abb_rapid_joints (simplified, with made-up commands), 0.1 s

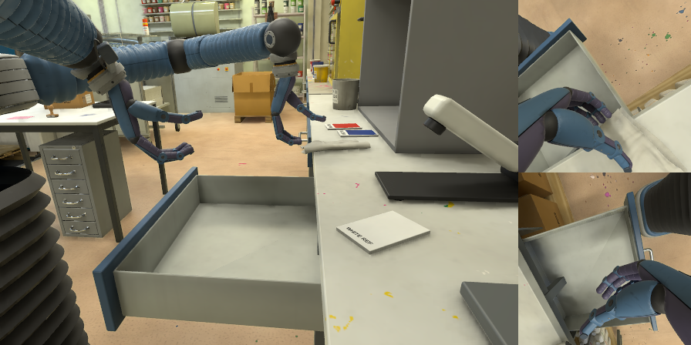R joints 116 21 -92 134 -110 80 89, 540 126 971, 83 44 -33, -29 -16 -94, 52, tips 15 8 144, 23 75 142, 6 75 142, -10 76 137. L joints 109 60 -93 105 91 -91 -127, 768 402 913, 67 11 -74, 73 11 68, 68, tips 14 0 143, 23 -83 142, 6 -83 142, -10 -83 138. Torso joints 224. Camera 748 -465 1111, -12 93 -35, 99 12 -3
T_ROB_R: MoveAbsJ [115.5,20.7,-92.0,133.5,-110.3,80.3,88.9], v10, fine, tool0;
T_ROB_R: g_MoveTo 52.5;
T_ROB_R: Set_thumb [14.7,7.5,143.8];
T_ROB_R: Set_index [23.0,75.2,142.0];
T_ROB_R: Set_middle [6.2,74.7,141.9];
T_ROB_R: Set_ring [-10.2,75.5,137.5];
T_ROB_L: MoveAbsJ [109.2,60.2,-93.2,104.6,91.3,-91.0,-127.1], v10, fine, tool0;
T_ROB_L: g_MoveTo 68.2;
T_ROB_L: Set_thumb [14.4,0.2,143.0];
T_ROB_L: Set_index [23.5,-82.7,142.5];
T_ROB_L: Set_middle [6.2,-83.3,142.0];
T_ROB_L: Set_ring [-10.2,-83.3,137.6];
Set_torso [224.4];

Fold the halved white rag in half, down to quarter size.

T_ROB_R: MoveAbsJ [115.6,20.8,-92.0,133.4,-110.2,80.3,88.8], v20, fine, tool0;
T_ROB_R: g_MoveTo 53.0;
T_ROB_R: Set_thumb [14.8,7.2,143.7];
T_ROB_R: Set_index [22.9,75.5,142.1];
T_ROB_R: Set_middle [6.2,74.7,141.6];
T_ROB_L: MoveAbsJ [108.0,62.5,-94.6,109.4,86.1,-86.2,-123.3], v200, fine, tool0;
T_ROB_L: g_MoveTo 68.6;
T_ROB_L: Set_thumb [14.5,0.3,143.0];
T_ROB_L: Set_index [23.5,-82.9,142.0];
T_ROB_L: Set_middle [6.3,-84.0,142.1];
T_ROB_L: Set_ring [-10.2,-83.1,137.6];
Set_torso [223.1];
